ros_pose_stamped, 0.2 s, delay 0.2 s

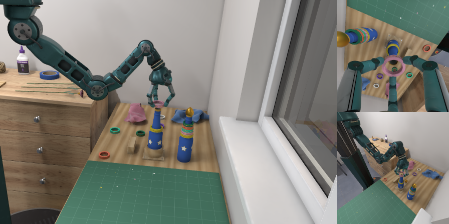R 550 -223 270, 0 0 -100, -71 71 0, 51, tips 0 -32 152, 30 17 152, -30 17 152. Base. Camera -141 -1241 759, 54 74 -40, 82 -56 9
pose: {position: {x: 0.5497, y: -0.2233, z: 0.2700}, orientation: {x: 0.382, y: -0.924, z: 0.003, w: 0.000}}
gripper: {position: 0.0508}
thumb: {thumb_x: 0.0000, thumb_y: -0.0319, thumb_z: 0.1521}
index: {index_x: 0.0301, index_y: 0.0174, index_z: 0.1521}
middle: {middle_x: -0.0298, middle_y: 0.0172, middle_z: 0.1520}
base: {forward: 0.0000, left: 0.0000, turn_left: 0.000}

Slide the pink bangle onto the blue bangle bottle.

pose: {position: {x: 0.5509, y: -0.2233, z: 0.2534}, orientation: {x: 0.382, y: -0.924, z: -0.001, w: -0.001}}
gripper: {position: 0.0355}
thumb: {thumb_x: 0.0000, thumb_y: -0.0269, thumb_z: 0.1512}
index: {index_x: 0.0226, index_y: 0.0144, index_z: 0.1497}
middle: {middle_x: -0.0224, middle_y: 0.0153, middle_z: 0.1506}
base: {forward: 0.0003, left: 0.0000, turn_left: 0.000}
